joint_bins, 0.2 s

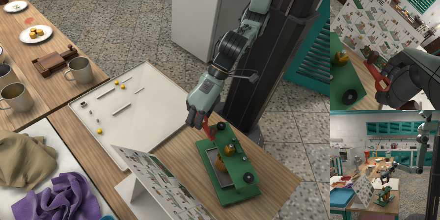R joints -25 -2 115 -10 -77 14, 515 189 181, 0 -1 -100, 98 18 0, 36, tips 20 28 148, 31 83 150, 8 82 150, -13 52 67. Torso joints 826. Base. Camera 885 490 823, -36 -50 -79, -81 58 0

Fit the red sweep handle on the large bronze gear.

96 143 122 104 111 164 46 128 128 128 128 128 128 128 128 128 128 128 128 128 128 128 128
